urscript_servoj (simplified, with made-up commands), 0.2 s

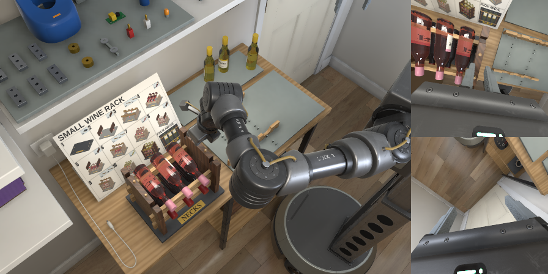R joints 141 54 -141 119 -71 21 -172, 431 -419 291, 0 0 -100, 68 74 0, 110. L joints 120 62 -116 108 -74 4 -53, 521 440 265, 26 -4 -97, -15 -99 0, 22. Torso joints 875. Base. Camera 135 903 1216, 34 -42 -84, -78 -62 0
right: servoj([2.4681, 0.9398, -2.4668, 2.0791, -1.2368, 0.3659, -2.9950])
right: rq_move(0)
left: servoj([2.0919, 1.0805, -2.0327, 1.8867, -1.2885, 0.0723, -0.9334])
left: rq_move(205)
set_torso([0.875])
set_base([0.000, 0.000, 0.0000])

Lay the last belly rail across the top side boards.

right: servoj([2.4676, 0.9388, -2.4665, 2.0778, -1.2365, 0.3666, -2.9953])
left: servoj([2.1585, 1.0233, -2.0800, 1.9309, -1.3076, 0.0955, -0.7408])
set_base([0.000, 0.000, 0.0002])
